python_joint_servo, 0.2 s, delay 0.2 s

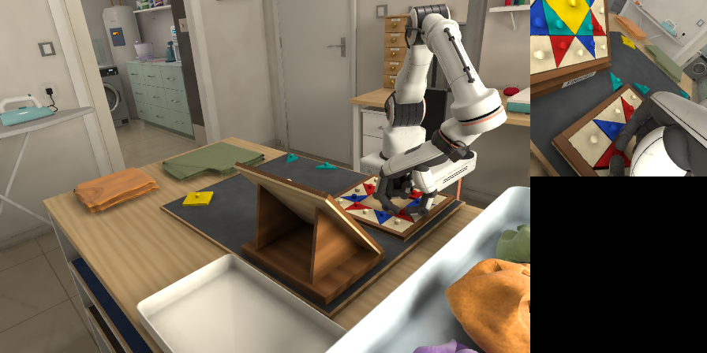R joints -47 29 87 -63 101 96, 530 312 23, 0 1 -100, 32 -95 0, 1, tips 25 49 154, 26 80 157, 9 62 94, -14 59 84, -31 57 76. Torso joints 372. Base. Camera 1250 775 510, -53 -75 -40, -79 61 -10
arm.servo_j([-0.813, 0.505, 1.526, -1.108, 1.761, 1.682])
arm.gripper.move(0.001)
arm.move_thumb(0.025, 0.049, 0.154)
arm.move_index(0.026, 0.080, 0.157)
arm.move_middle(0.009, 0.062, 0.094)
arm.move_ring(-0.014, 0.059, 0.084)
arm.move_little(-0.031, 0.057, 0.076)
torso.move(0.372)
base.move(0.000, 0.000, 0.000)

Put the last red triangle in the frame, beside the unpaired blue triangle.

arm.servo_j([-0.813, 0.505, 1.525, -1.107, 1.762, 1.681])
arm.gripper.move(0.007)
arm.move_thumb(0.024, 0.044, 0.154)
arm.move_index(0.025, 0.086, 0.157)
arm.move_ring(-0.015, 0.059, 0.085)
arm.move_little(-0.030, 0.057, 0.076)
